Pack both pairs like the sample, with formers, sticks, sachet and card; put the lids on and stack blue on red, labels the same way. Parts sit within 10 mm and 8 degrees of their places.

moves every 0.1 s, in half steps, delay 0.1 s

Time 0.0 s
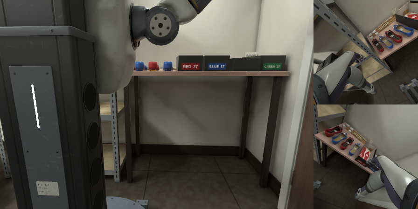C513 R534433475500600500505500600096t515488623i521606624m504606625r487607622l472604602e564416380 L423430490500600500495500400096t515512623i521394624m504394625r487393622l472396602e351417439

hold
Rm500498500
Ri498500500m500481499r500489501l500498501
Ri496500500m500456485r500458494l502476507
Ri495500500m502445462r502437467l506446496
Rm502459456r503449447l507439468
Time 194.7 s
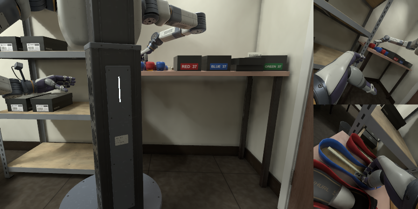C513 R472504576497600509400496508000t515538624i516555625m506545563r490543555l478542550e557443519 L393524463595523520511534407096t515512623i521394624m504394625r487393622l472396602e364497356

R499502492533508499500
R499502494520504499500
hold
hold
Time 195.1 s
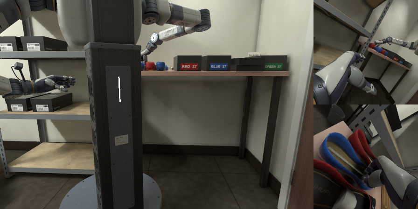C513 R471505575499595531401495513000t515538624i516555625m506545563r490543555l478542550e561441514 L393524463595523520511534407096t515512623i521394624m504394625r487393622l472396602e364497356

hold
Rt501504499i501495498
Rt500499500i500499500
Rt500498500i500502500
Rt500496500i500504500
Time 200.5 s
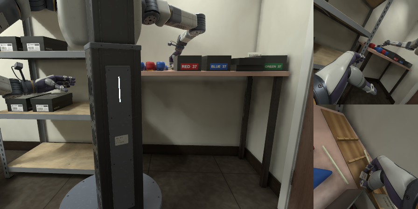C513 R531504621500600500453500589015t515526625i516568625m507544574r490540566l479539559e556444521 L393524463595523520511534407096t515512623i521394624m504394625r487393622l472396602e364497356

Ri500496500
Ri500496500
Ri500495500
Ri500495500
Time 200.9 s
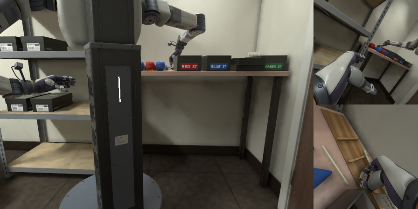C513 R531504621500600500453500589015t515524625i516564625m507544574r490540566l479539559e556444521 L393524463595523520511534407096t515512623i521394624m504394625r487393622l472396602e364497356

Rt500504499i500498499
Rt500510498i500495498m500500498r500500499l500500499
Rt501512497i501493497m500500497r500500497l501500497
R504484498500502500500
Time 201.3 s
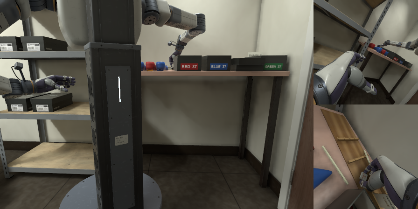C513 R531504621500600500453500589013t515525624i515562625m507544574r490540565l479539559e556444521 L393524463595523520511534407096t515512623i521394624m504394625r487393622l472396602e364497356

R511454495500508500500i501492498m500500497r500500497l501501497
R527422492500522500500t500508499m500500497r500500497l501500497
R550400484500542500500m500500497l500500498
R568394480500556500500m500500497r499500497l500500498
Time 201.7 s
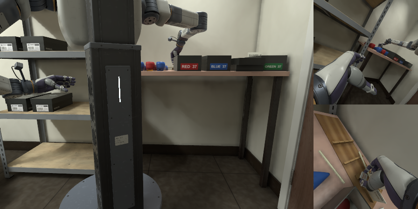C513 R534494620500600500463500593012t515526624i515562625m507544570r491540561l479539555e558442519 L393524463595523520511534407096t515512623i521394624m504394625r487393622l472396602e364497356

R578396477500564500500
R581416476498566499500m500500497r500501497l500501498
R582442477498570499500
R583470476500570500500m500500497r500501498l500501498
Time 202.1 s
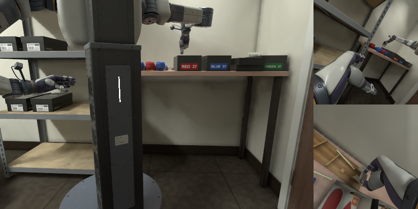C513 R550474615500600500506500600012t515526625i515562625m507544566r490541558l479540553e563438511 L393524463595523520511534407096t515512623i521394624m504394625r487393622l472396602e364497356

R582492477500570500500
R583504476500570500500m500501497r499501499l500501499
R583508476500570500500
R585508474500570500500
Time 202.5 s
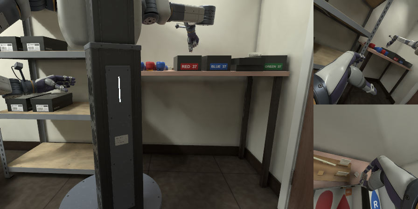C513 R567473611500600500552500585012t515526625i515562625m507545563r490542557l478541551e565436508 L393524463595523520511534407096t515512623i521394624m504394625r487393622l472396602e364497356

R583506476500570500500r500502499l500501500
R583508476498570499500
R582512477498568499500
R579522478498568499500
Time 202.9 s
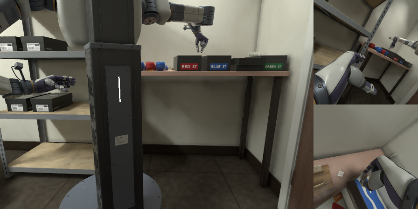C513 R584474606500600500586500551012t515526625i515562625m507545563r490543556l478542551e564436509 L393524463595523520511534407096t515512623i521394624m504394625r487393622l472396602e364497356

R581534476500568500500
R571538479500558500500
R553534484498544499500
R531524490498528499500
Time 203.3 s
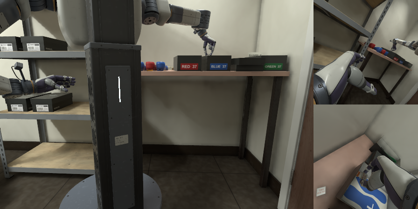C513 R599480601499600500600501510012t515526625i515562625m507545563r490543556l478542551e560439515 L393524463595523520511534407096t515512623i521394624m504394625r487393622l472396602e364497356

R512512496
hold
R500500500
hold
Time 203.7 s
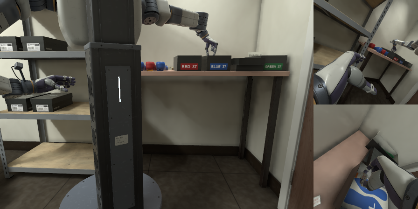C513 R602482600500600500600500501012t515526625i515562625m507545563r490543556l478542551e558441519 L393524463595523520511534407096t515512623i521394624m504394625r487393622l472396602e364497356

R500504500
R502524501
R503546502
R502564504
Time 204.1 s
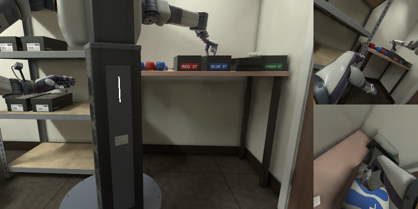C513 R602485600500600500600500501012t515526625i515562625m507545563r490543556l478542551e558441518 L393524463595523520511534407096t515512623i521394624m504394625r487393622l472396602e364497356

R500572503
R499572502
R500568500
R500552500
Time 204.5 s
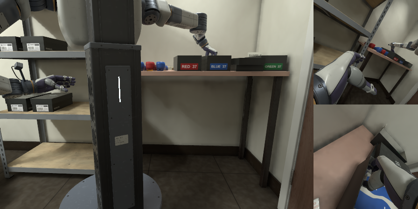C513 R602500601500600500600500501012t515526625i515562625m507545563r490543556l478542551e558443519 L393524463595523520511534407096t515512623i521394624m504394625r487393622l472396602e364497356

R501536498
R501518498
hold
hold
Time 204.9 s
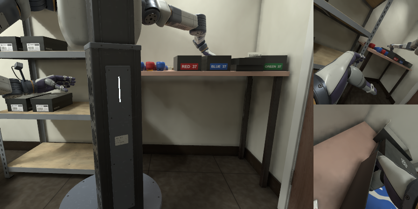C513 R602506601500600500600500501012t515526625i515562625m507545563r490543556l478542551e557445520 L393524463595523520511534407096t515512623i521394624m504394625r487393622l472396602e364497356

Rt501506498i501494498
Rt500502500i500498500
Rt500499500i500501500
Rt500497500i500503500
Rt500496500i500505500
hold
Rt500499500
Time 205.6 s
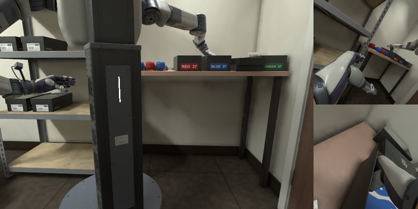C513 R602506601500600500600500501017t515523625i515565625m507545562r490543556l478542551e557445520 L393524463595523520511534407096t515512623i521394624m504394625r487393622l472396602e364497356

Ri500502500
R499498502i500501500
R499492502
R499486502t500501500i500502500m500499503r500498502l500499502
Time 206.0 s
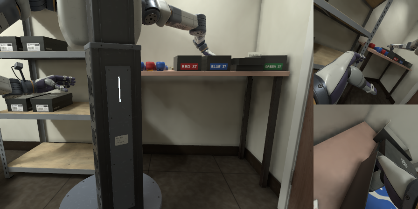C513 R602506601500600500600500501020t515522625i515568625m507545562r490543556l478542551e557445520 L393524463595523520511534407096t515512623i521394624m504394625r487393622l472396602e364497356

R498482499503500500500m500499506r500499504l500499503
R493482500503498500500t500501500m499500507r500498507l501498505
R475486497506492499500t500501500m499500506l501499503
R453492496507488500500m500500502r500500504l501498504
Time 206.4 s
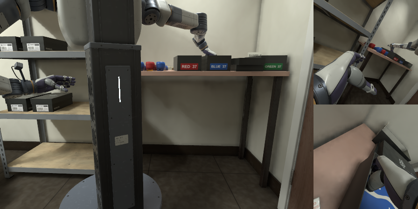C513 R601502601500600501600500502019t515523625i515570626m506544569r490541561l478540555e558444519 L393524463595523520511534407096t515512623i521394624m504394625r487393622l472396602e364497356

R443500494509486501500m500500502r500500502
R443506494510486503500m500500502r500500502l501499503
R463512496l500500502
R482518497504494501500m500500502r500499501
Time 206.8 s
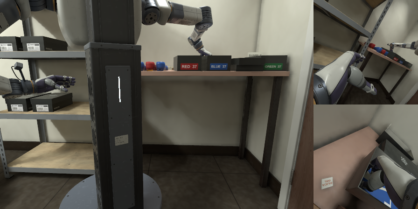C513 R590503600500600508599500512019t515523625i515570626m506544572r490541565l479539559e562438512 L393524463595523520511534407096t515512623i521394624m504394625r487393622l472396602e364497356

R494518501m500500502r500499501
R500514500
R503508500
R507502500m500500501
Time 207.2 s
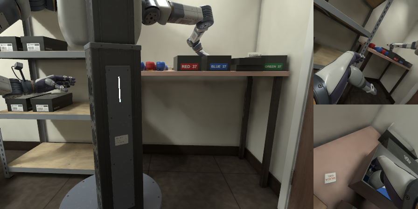C513 R589506600499600509599500513018t515524625i515570626m506544574r490540566l478539559e563437511 L393524463595523520511534407096t515512623i521394624m504394625r487393622l472396602e364497356

R519500501
R532500500
R537500499
R537500499
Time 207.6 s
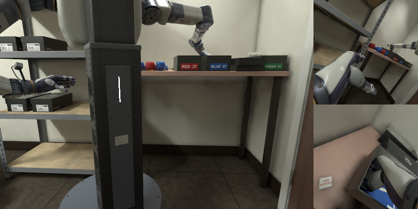C513 R594506600499600509599500513018t515524625i515570626m506544574r490540566l478539559e563438511 L393524463595523520511534407096t515512623i521394624m504394625r487393622l472396602e364497356

R532500500
R524500500
R514500500
hold
